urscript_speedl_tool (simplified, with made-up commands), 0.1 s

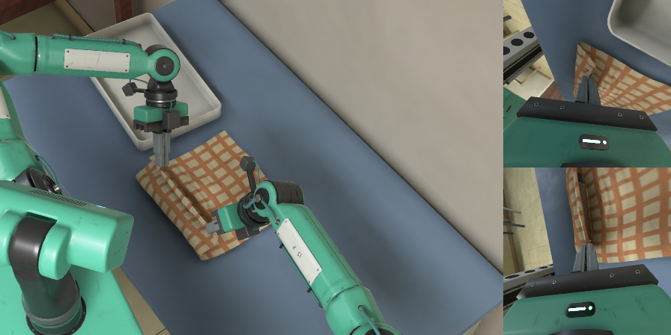R -13 1440 901, -57 80 20, 75 40 53, 2. L -127 1439 1064, 2 79 -61, 75 39 53, 1. Camera 1503, 4 81 59, 100 -4 0

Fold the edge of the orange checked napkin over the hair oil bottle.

right: speedl(in_tool([-0.027, 0.042, 0.047, 0.00, 0.00, 0.00]), a=5)
right: rq_move(251)
left: speedl(in_tool([0.032, 0.042, 0.045, 0.06, -0.03, -0.02]), a=5)
left: rq_move(255)
